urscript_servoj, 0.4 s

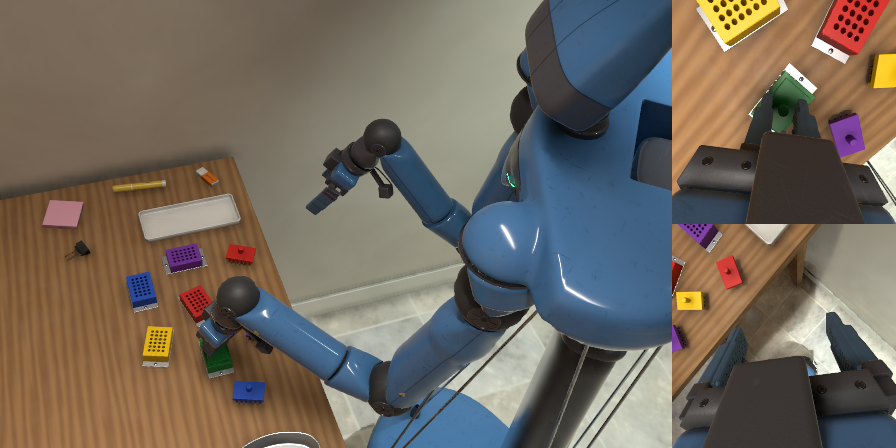R joints -5 2 139 -3 -111 4, 469 -189 168, 50 0 -87, 0 -100 0, 94. L joints -2 12 104 6 -100 -18, 555 177 49, 27 -11 -96, -37 -93 0, 26. Torso joints 638. Camera 119 1047 1497, 16 -65 -74, -94 -32 7
servoj([-0.0914, 0.0286, 2.4231, -0.0442, -1.9301, 0.0642]) # right
rq_move(0) # right
servoj([-0.0343, 0.2131, 1.8154, 0.1039, -1.7447, -0.3129]) # left
rq_move(183) # left
set_torso([0.638])

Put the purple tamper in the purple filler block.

servoj([-0.0356, 0.2266, 1.8488, 0.1069, -1.7919, -0.3144]) # left
